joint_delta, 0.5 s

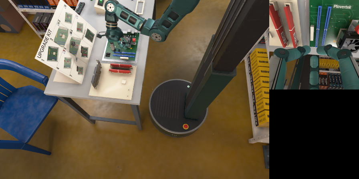R joints 17 16 94 41 -112 119, 422 -38 103, -25 4 -97, -42 -91 7, 16, tips 0 -18 151, 13 8 150, -14 8 150. Torso joints 823. Base. Camera 158 593 968, 15 -39 -91, -98 -18 -9

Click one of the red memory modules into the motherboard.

R440413601515555356509t500497502i504503503m496502503 B500500500
